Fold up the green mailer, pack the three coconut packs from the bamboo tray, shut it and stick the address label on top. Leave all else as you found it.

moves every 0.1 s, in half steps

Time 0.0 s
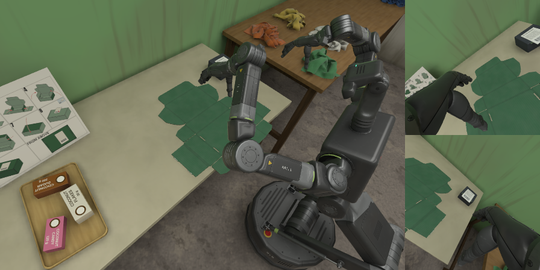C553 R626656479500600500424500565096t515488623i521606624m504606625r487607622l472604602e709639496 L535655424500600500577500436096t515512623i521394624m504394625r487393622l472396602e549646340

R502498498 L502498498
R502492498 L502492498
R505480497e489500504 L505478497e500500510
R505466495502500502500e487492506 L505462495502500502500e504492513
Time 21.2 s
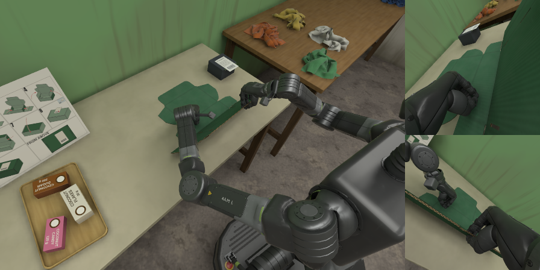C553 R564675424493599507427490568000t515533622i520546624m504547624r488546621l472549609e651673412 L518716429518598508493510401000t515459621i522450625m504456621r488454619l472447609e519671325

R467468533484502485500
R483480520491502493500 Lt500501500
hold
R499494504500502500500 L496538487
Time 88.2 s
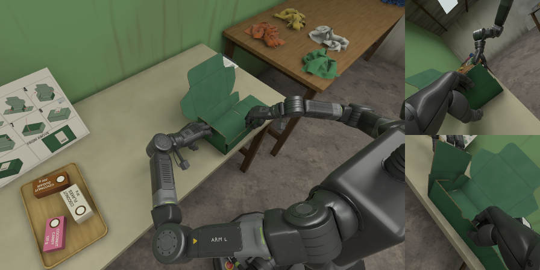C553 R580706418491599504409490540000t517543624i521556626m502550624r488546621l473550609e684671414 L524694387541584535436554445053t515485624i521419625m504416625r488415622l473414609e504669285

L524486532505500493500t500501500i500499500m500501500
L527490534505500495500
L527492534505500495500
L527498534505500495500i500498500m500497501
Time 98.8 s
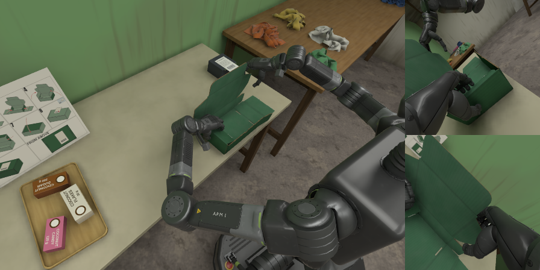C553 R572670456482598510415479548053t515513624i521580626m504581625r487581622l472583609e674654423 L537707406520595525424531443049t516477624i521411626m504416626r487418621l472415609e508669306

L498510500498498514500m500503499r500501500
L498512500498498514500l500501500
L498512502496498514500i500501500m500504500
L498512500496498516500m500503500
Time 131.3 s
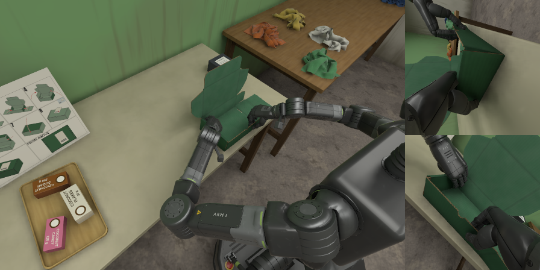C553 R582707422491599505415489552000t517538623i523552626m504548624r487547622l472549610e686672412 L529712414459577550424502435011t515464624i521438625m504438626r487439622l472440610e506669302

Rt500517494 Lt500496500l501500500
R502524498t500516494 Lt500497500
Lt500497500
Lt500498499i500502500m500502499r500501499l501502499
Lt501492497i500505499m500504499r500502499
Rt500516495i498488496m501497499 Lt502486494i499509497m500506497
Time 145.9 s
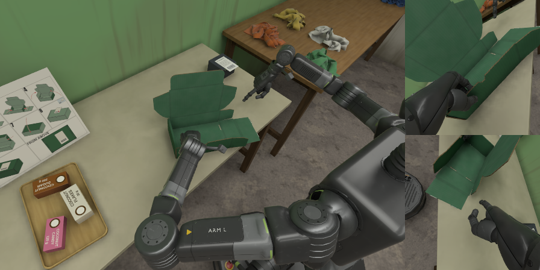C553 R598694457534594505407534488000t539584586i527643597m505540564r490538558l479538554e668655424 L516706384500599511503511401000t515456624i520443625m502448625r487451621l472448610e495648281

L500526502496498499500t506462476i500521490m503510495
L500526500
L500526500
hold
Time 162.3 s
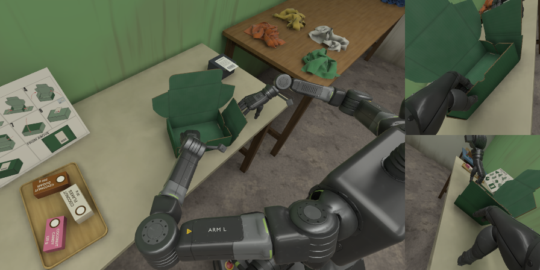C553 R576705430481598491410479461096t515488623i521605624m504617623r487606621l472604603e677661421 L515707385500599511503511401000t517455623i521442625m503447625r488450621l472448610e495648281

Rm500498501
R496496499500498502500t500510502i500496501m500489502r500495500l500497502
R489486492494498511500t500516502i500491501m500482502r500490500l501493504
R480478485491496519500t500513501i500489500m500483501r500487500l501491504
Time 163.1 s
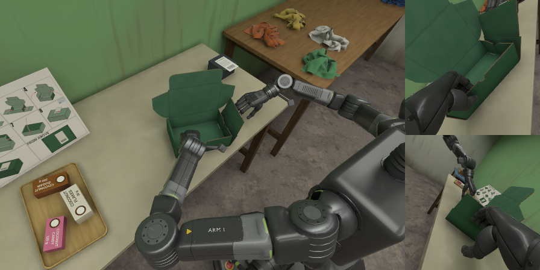C553 R570697426459589480420454461063t515508624i521587625m504585625r487586621l473587609e678665419 L515707385500599511503511401000t517455623i521442625m503447625r488450621l472448610e495648281

R479480495489500521500t500503500i500499500m500501500r500499500l500497500
R471484492494500513500t500510500i500496500m500501500
R465486489497500510500t501516499i500492500m500497500
R461488488497500506500t500498500i500498500m500498500
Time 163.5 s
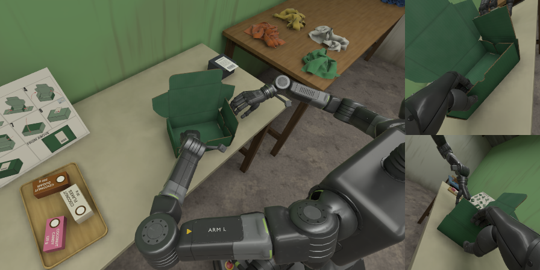C553 R563693423450583476425445464047t516520624i521581625m504583625r487585621l473586609e675669417 L515707385500599511503511401000t517455623i521442625m503447625r488450621l472448610e495648281

R459492488495500505500
R459496488497500506500
R462504486497500506500t500496500
R461512488497500506500m500502500
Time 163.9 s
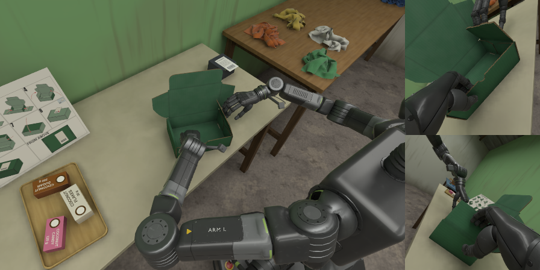C553 R555693421447581474427441465057t515510624i521583625m504582625r487584621l473586609e668671416 L515707385500599511503511401000t517455623i521442625m503447625r488450621l472448610e495648281

R461518488e469508493
R465522489i500501500m500504501
R471526492
R477530492m500505501
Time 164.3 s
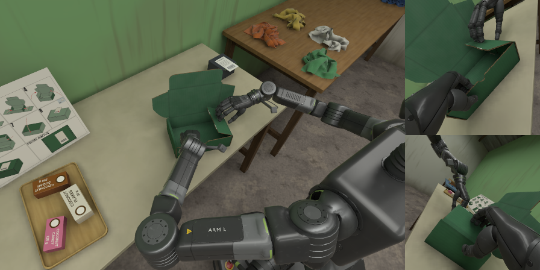C553 R548697418446580474428440465058t515510624i521584625m504583625r487585621l473586609e662673414 L515707385500599511503511401000t517455623i522442625m503447625r488450621l472448610e495648281

R482530495m500505501
R488528498
R496528499
R500526500m499500500
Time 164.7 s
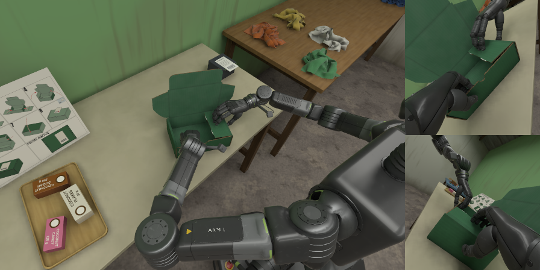C553 R546703417446580474428440465061t515510624i521585625m504588626r487585621l473586609e659676412 L515707385500599511503511401000t517455623i522442625m503447625r488450621l472448610e495648281

R504522503m500498500
R505516505m500497500
hold
R502504502i501498500m500497499
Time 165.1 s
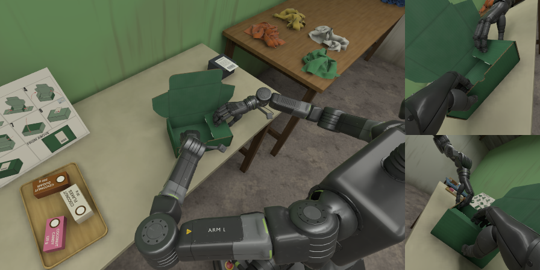C553 R547706418446580474428440465061t515510624i521585625m504586626r487585621l473586609e659677411 L515707385500599511503511401000t517455623i522442625m503447625r488450621l472448610e495648281

Rm500497499
Ri501497500
Rm500497500
Ri500498501
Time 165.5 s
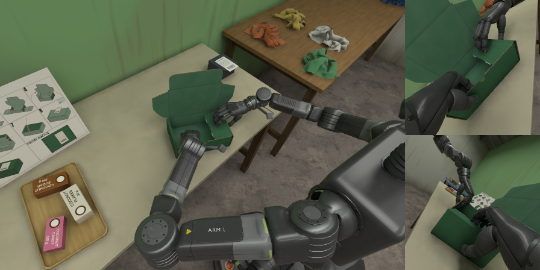C553 R547706418446580474428440465059t515510624i522584625m504584625r487585621l473586609e659677411 L515707385500599511503511401000t517455623i522442625m503447625r488450621l472448610e495648281

hold
hold
R493500503507502491500t500503500i499500500m500499500r500497500l500497500
R489500504513502480500t500505500i500501499m501500500r500495500l500495500
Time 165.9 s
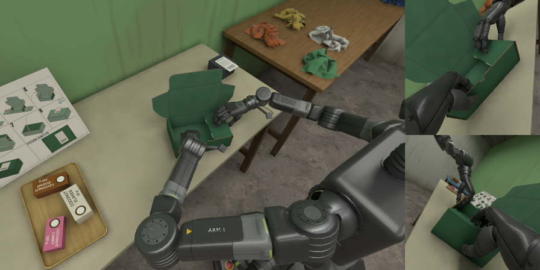C553 R547706418450583477425445464057t515511624i521584626m504583625r487583621l473584609e659676412 L515707385500599511503511401000t517455623i522442625m503447625r488450621l472448610e495648281

R487496506516502476500t500505500m500501500r500495500l500495500
R487498506518504476500t500504500i500501500r500495500l500495500
R489500506517504480500t500504500r500495500l500495500e485458522
R493502505515502484500t500506500i500495500m500498500r500500501l500501500e487464518
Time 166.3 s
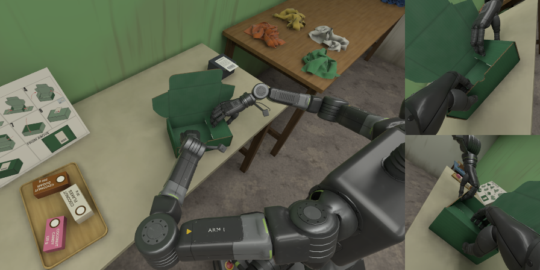C553 R545706419464592488417462460055t516515624i521586625m504585625r488577621l472577609e656667417 L515707385500599511503511401000t517455623i522442625m503447625r488450621l472448610e495648281

R495506505512502488500t499507499i500494500r500502500
R497510506512502490500i500494500m500497500r500501500
R499510506511502492500i499494500m500497500r500499500l500499500
R499512506509502491500t498505500i499494500r500499500
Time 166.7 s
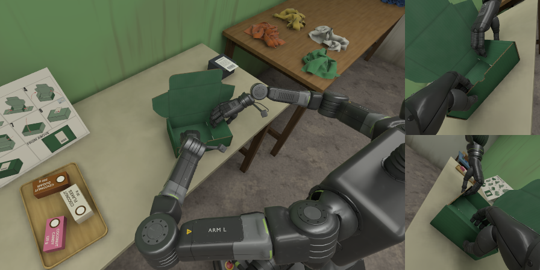C553 R545707420470595497414472458048t516519624i522583625m504582625r487578622l472580609e654663419 L515707385500599511503511401000t517455623i522442625m503447625r488450621l472448610e495648281

R499514508509502491500i499494500m500498500r500499500
R499514506512502490500t498504500m500498500r500499500l500499500
R499514506512500490500t499505500i500494500m500498500l500498500
R499512506509500491500t500505499m500498499r500499500l500497500
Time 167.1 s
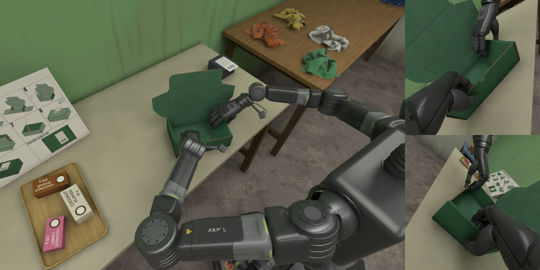C553 R545710421477597505412481457042t515522624i521579626m504579625r488577622l472578609e652660420 L515707385500599511503511401000t517455623i522442625m503447625r488450621l472448610e495648281

R499514506509502491500i500495499m500497499r500499500
R501514504511504492500t499505499i499495499m500497500l500498500
R501512504513504492500t499505499i499495499r500499500
R503512505513504492500t499506499i500495500m500498500r500498500l500499500
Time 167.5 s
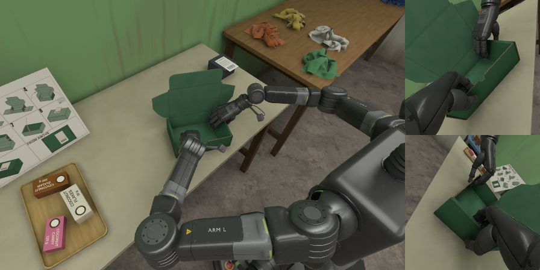C553 R546712422483598514410490458035t515526623i521576625m504576625r488576622l472575609e651658421 L515707385500599511503511401000t517455623i522442625m503447625r488450621l472448610e495648281

R503512505511504492500t500506499i500493500m500498500l500498500
R503510507513504492500t500507499i500493500m500497500r500498500
R503510505518504499500t500507499i500493499m500497500r500498500l500498500e501488504
R504508503523504506500t500508499i500493499m500496500l500497500
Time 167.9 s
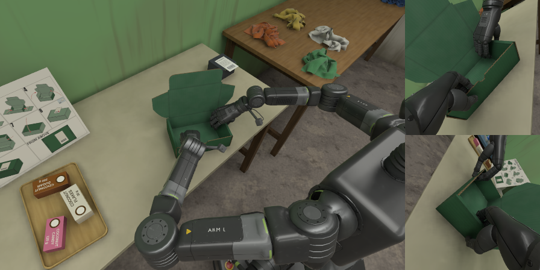C553 R547713423486596526408498461026t515531623i521572625m504573625r488573622l472573609e650656421 L515707385500599511503511401000t517455623i522442625m503447625r488450621l472448610e495648281

R504504503516504504500t500508498i500492498m500496499r500498499
Rt500509497i499490498m500496499r500498499l500497500
Rt501511497i499489498r500498500 L501526496
Rt501512497i499489498
Rt501513497i499488498m500497500r500499500
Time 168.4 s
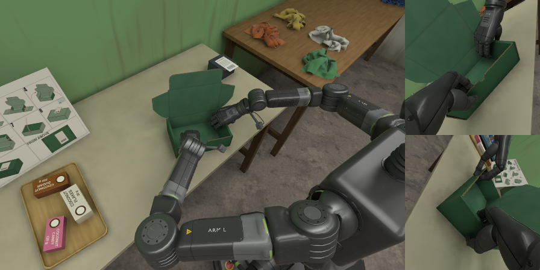C553 R547713423485594531408498462024t515532623i521571625m504570624r488571621l472570609e652656422 L515707385500599511503511401000t517455623i522442625m503447625r488450621l472448610e495648281

Rt501514495i500487497m500496499r500498500l501499500
Rt502516495i500486497m500495499r500498500l501498500
Rt502517495i499486497m500495499r500498500
Rt502518494i499485497r500498500l500499500
Rt502519493i499485496m500495498r500497500l500499500
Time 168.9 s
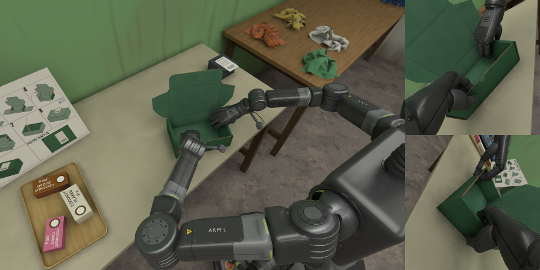C553 R547713423485594531408498462021t515533623i521570625m504568625r488568621l473568609e652656422 L515707385500599511503511401000t517455623i522442625m503447625r488450621l472448610e495648281

Rt502521492i499484495m500494498
Rt502522492i499483495r500497499l500499500
Rt502523491r500497499
Rt503524490i500482495m500494498
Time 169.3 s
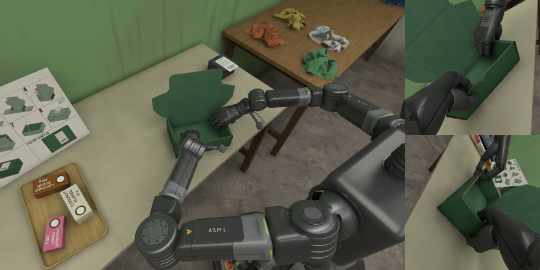C553 R547713423485594531408498462020t515533623i521569625m504568624r488565621l473567609e652656422 L515707385500599511503511401000t517455623i522442625m503447625r488450621l472448610e495648281

Rt503525490m500493498
Rt503526490i499481495r500498500
Rt503527489
hold
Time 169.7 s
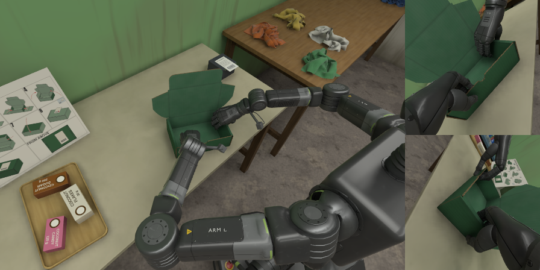C553 R547713423485594531408498462017t515534623i521567625m504566624r488564621l473567609e652656422 L515707385500599511503511401000t517455623i522442625m503447625r488450621l472448610e495648281

Rt504529487i500480494m501493498r500497499l500498500
R497504504t504530487m501493498
Rt504530486i499481494m500493498r500497500l500498500
Rt504531485i498482493m500494498l500498500
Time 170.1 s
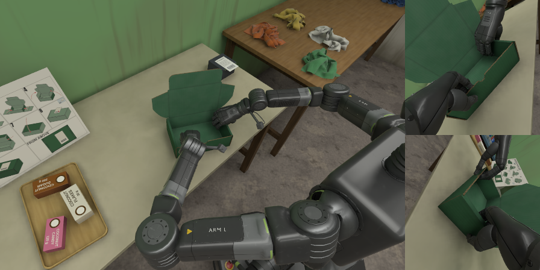C553 R548713424486594531407499462009t515538622i521562624m504562623r488561620l472565609e652656422 L515707385500599511503511401000t517455623i522442625m503447625r488450621l472448610e495648281

R494504501500498500500t505531484i499483493m500494498l500497500 L503526496
Rt506529485i500484494m500494498r500497500
R492500497t506530484
Rt506531483i499483493r500497499
Rr501497499
hold
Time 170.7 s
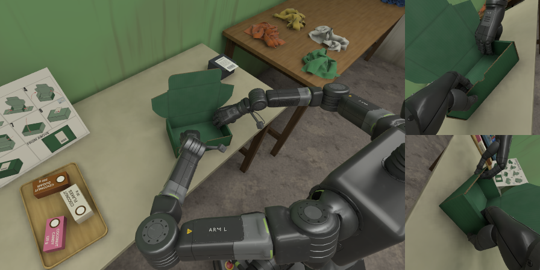C553 R548714424486594531408499462003t515540622i522559624m504559623r488559621l472562609e652656422 L515707385500599511503511401000t517455623i521442625m503447625r488451621l472448610e495648281

R494502497504500503500
R497500495513502508500r500497499
R497500495521502511500
R497498495525502512500
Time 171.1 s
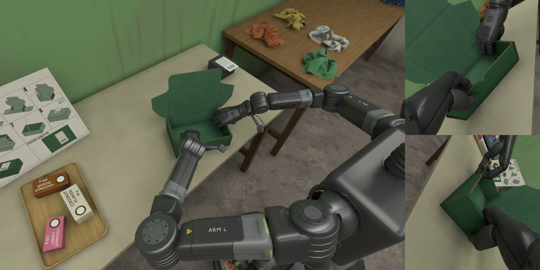C553 R548714424483590540407498463003t515540622i522559624m504559623r488559621l472562609e654657422 L515707385500599511503511401000t517455623i521442625m503447625r488451621l472448610e495648281

R498496498525504512500
R498496500524504514500t506531483r500495498
R498494500519502511500
hold
